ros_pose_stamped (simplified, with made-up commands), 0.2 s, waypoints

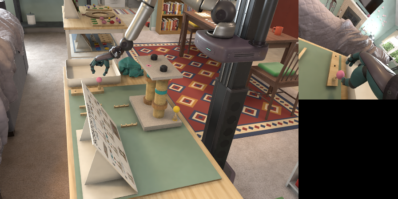R 620 -283 139, 19 -7 -98, 92 -33 21, 46, tips 15 16 124, 24 77 125, 6 77 125, -10 40 66, -21 39 60. Base. Camera 795 1062 773, -30 -81 -51, -95 31 8
pose: {position: {x: 0.6200, y: -0.2833, z: 0.1394}, orientation: {x: 0.813, y: 0.573, z: 0.058, w: 0.086}}
gripper: {position: 0.0463}
thumb: {thumb_x: 0.0145, thumb_y: 0.0161, thumb_z: 0.1243}
index: {index_x: 0.0236, index_y: 0.0773, index_z: 0.1255}
middle: {middle_x: 0.0060, middle_y: 0.0773, middle_z: 0.1250}
ring: {ring_x: -0.0101, ring_y: 0.0400, ring_z: 0.0660}
little: {little_x: -0.0213, little_y: 0.0389, little_z: 0.0596}
base: {forward: 0.0000, left: 0.0000, turn_left: 0.000}

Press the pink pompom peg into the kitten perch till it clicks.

pose: {position: {x: 0.6211, y: -0.2830, z: 0.1134}, orientation: {x: 0.813, y: 0.573, z: 0.059, w: 0.087}}
gripper: {position: 0.0406}
thumb: {thumb_x: 0.0145, thumb_y: 0.0211, thumb_z: 0.1243}
index: {index_x: 0.0236, index_y: 0.0723, index_z: 0.1255}
middle: {middle_x: 0.0060, middle_y: 0.0733, middle_z: 0.1250}
ring: {ring_x: -0.0102, ring_y: 0.0399, ring_z: 0.0659}
little: {little_x: -0.0210, little_y: 0.0389, little_z: 0.0596}
base: {forward: 0.0002, left: 0.0001, turn_left: 0.000}
